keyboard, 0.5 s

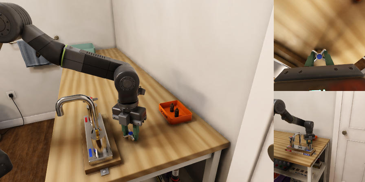R -41 425 500, 0 100 0, 90 0 -44, 32. Camera 1262, -2 44 90, 100 5 0

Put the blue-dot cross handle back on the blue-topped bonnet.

> a18 r67 s17 x31
